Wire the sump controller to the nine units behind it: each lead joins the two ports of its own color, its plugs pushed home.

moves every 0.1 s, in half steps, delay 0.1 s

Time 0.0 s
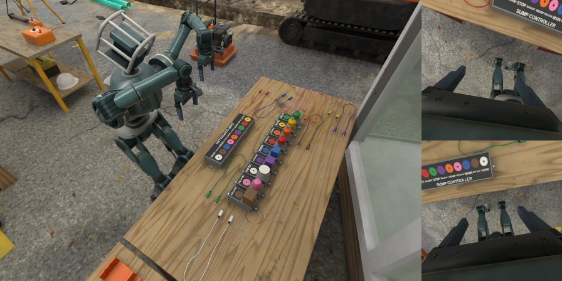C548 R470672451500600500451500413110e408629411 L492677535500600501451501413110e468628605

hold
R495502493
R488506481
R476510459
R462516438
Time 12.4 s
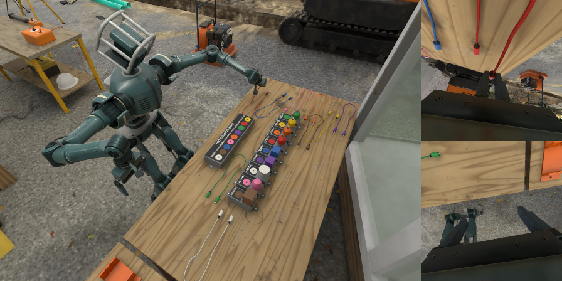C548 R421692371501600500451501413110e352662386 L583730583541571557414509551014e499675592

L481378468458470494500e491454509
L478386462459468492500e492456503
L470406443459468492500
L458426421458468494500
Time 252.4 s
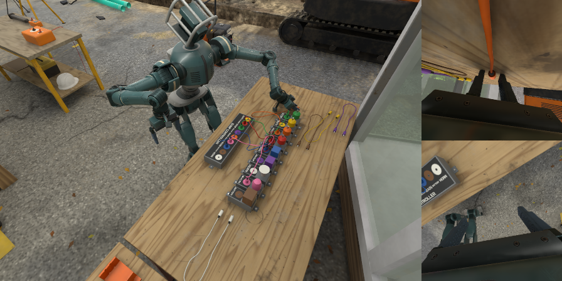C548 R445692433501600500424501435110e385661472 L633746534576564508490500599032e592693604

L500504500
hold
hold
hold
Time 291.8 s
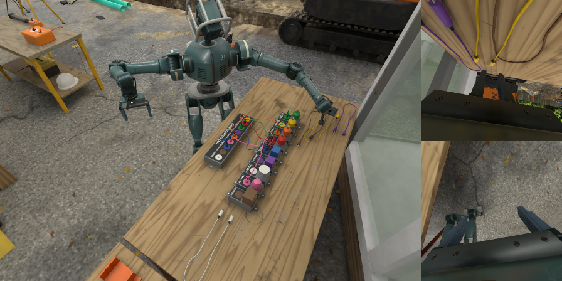C548 R403692467501600500402501481110e370661531 L671734510555564553430501571025e621688553

hold
hold
hold
L507506507500502500500
L518516518500506500500
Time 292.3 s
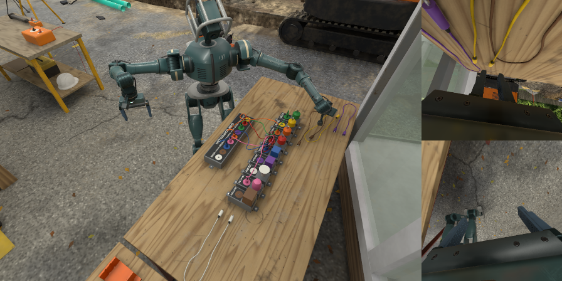C548 R403692467501600500402501481110e370661531 L670735510555564553430500572025e621688554

L531528531500510500500
L540536538500512500500e516496536
L539538536500510500500e513498529
L529534527500508500500e508506521
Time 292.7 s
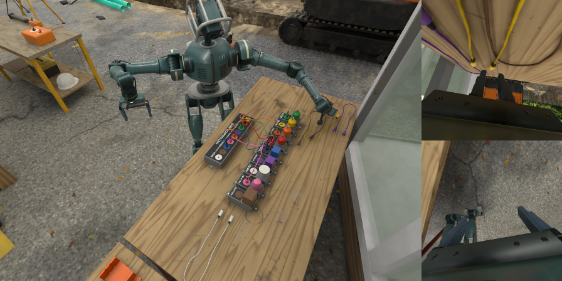C548 R403692467501600500402501481110e370661531 L677740516558564550435500576025e624688560

L518528518
L511516509
L504508502
hold
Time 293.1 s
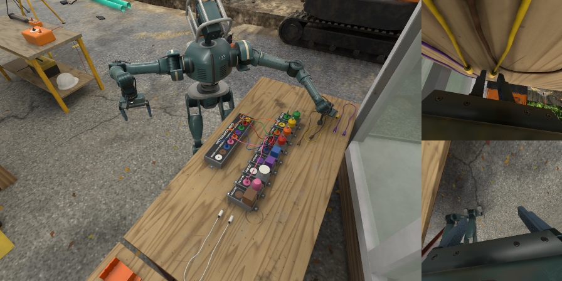C548 R403692467501600500402501481110e370661531 L681746520560564548438500578025e624689563

L500500500
hold
L500500500500500500475
L498502502
L498504502
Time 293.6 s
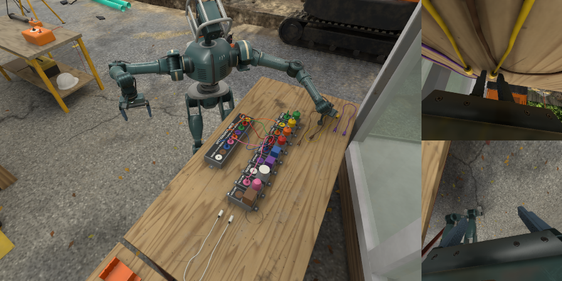C548 R403692467501600500402501481110e370661531 L681747520560564548438500578019e624689563

hold
hold
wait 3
L498490502498500500500
L498472500494498501500
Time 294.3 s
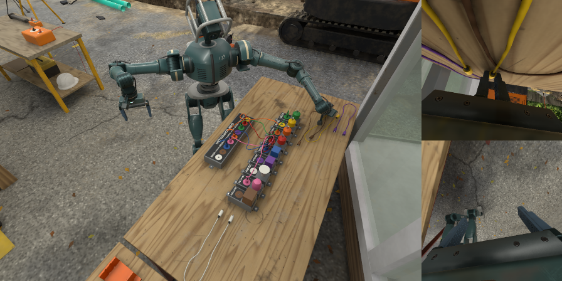C548 R403692467501600500402501481110e370661531 L681747520560564548438500578013e624689563

L493446493482494500500
L484426484472492499500
L475414473460488498500
L467408464452486499500
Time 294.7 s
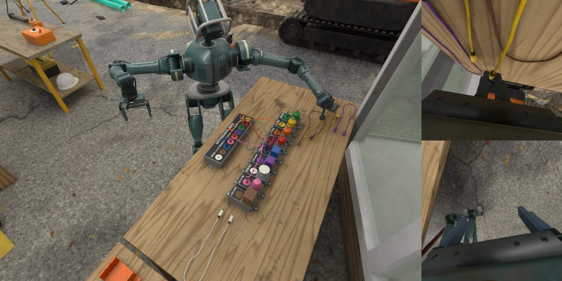C548 R403692467501600500402501481110e370661531 L679736519559570541435510575013e626685569

L462406458449486503500
L458406456449484505500
L459408454449482507500
L461408454451480509500
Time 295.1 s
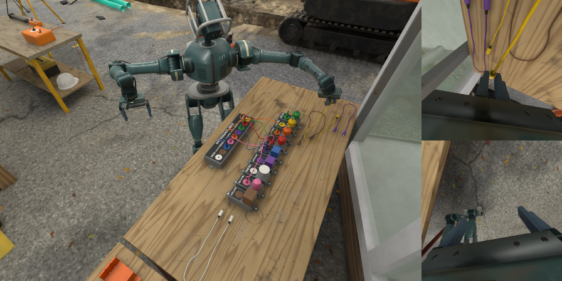C548 R403692467501600500402501481110e370661531 L671715510554582519427535559013e628679575

L460406456451478511500
L460404458452478513500
L462402460454480517500e497478488
L463402464456480522500e496474481
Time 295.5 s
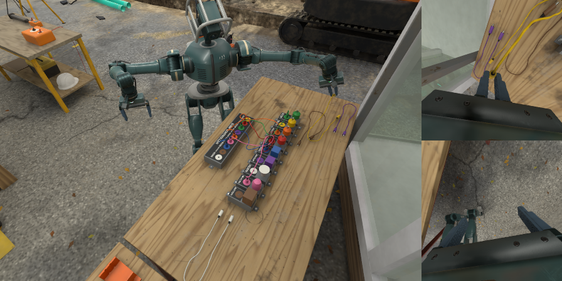C548 R403692467501600500402501481110e370661531 L662694501546589494416545531013e628676573

L465404468455478524500e496476483
L464406476457480526500e495480485
L466412502461482524500e499484506
L469418531464482522500e505488531
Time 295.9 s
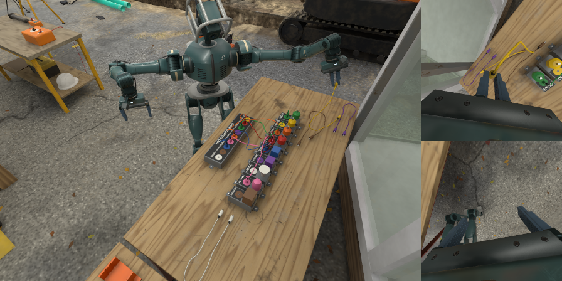C548 R403692467501600500402501481110e370661531 L654673495532590470406535504013e627670570

L469424563466480521500
L469432585468482519500
L460450594472484517500
L448468597476488516500
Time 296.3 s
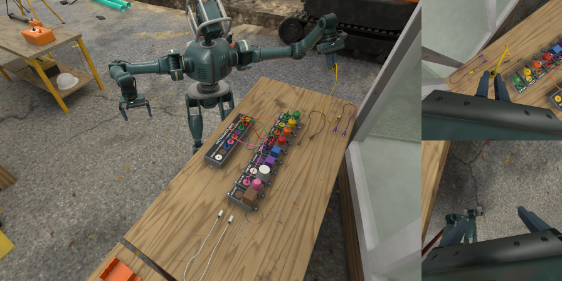C548 R403692467501600500402501481110e370661531 L648656507524584451403518483013e628669580

L434492594482492514500
L423510589487494513500
L424520575493496511500
L433522562495498508500e480518574
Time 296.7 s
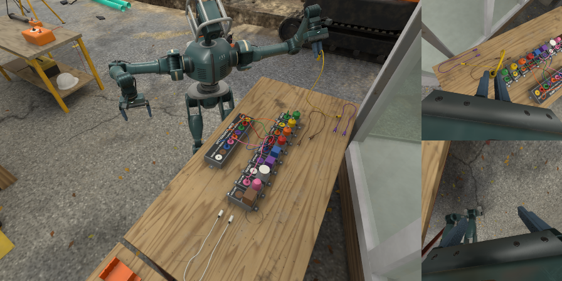C548 R403692467501600500402501481110e370661531 L634652527520577440404504474013e627673603

L454518541497500506500
L473512523
L489508509
hold
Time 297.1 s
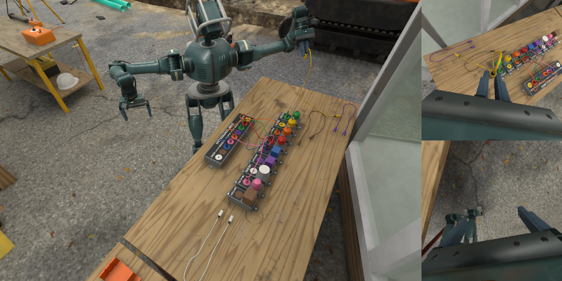C548 R403692468501600500402501481110e370661531 L623656537517577438404499473013e623676615

hold
hold
hold
hold
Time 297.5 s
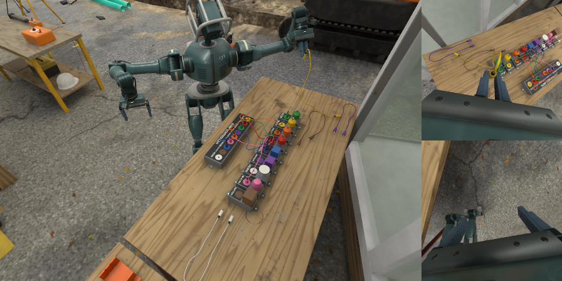C548 R403692467501600500402501481110e370661531 L623656537517577438404499473013e623676615

hold
hold
hold
L491504493
